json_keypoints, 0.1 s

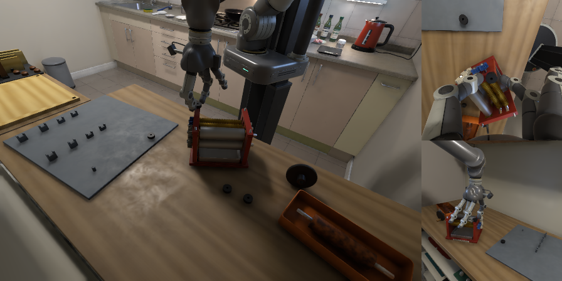R 452 194 162, 0 0 -100, -90 -45 0, 34, tips 0 -30 176, 30 120 162, 0 27 178, -30 125 156. Base. Camera 745 682 480, -45 -62 -65, -84 54 7
{"arm": {"points": [451.5, 194.1, 282.1, 476.2, 206.0, 162.2, 427.7, 181.8, 162.0], "thumb": [0.0, -30.0, 175.8], "index": [30.3, 119.5, 161.5], "middle": [0.0, 27.4, 178.0], "ring": [-30.3, 125.1, 156.2]}, "base": [0.0, 0.0, 0.000]}

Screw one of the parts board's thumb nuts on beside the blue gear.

{"arm": {"points": [451.5, 194.3, 283.0, 474.7, 209.7, 163.1, 429.3, 178.6, 162.9], "thumb": [0.0, -30.0, 175.9], "index": [30.3, 122.5, 158.5], "middle": [0.0, 27.9, 178.2], "ring": [-30.3, 125.0, 156.3]}}
